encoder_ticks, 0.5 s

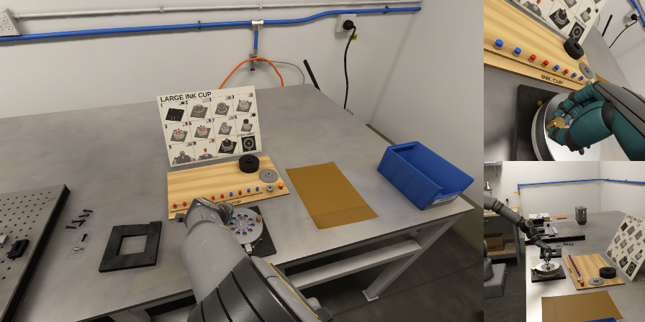R joints 76 -23 99 131 -21 31 83, 414 83 73, 1 0 -100, 77 -64 1, 12, tips 13 27 104, 21 51 105, 6 52 105. Torso joints 579. Base. Camera 21 138 660, 73 -21 -65, -27 -96 0
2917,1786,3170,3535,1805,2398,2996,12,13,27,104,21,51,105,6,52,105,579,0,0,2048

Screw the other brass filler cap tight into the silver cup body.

3221,1521,3343,3201,2155,2910,3332,0,14,43,98,18,44,102,5,44,102,578,0,0,2048
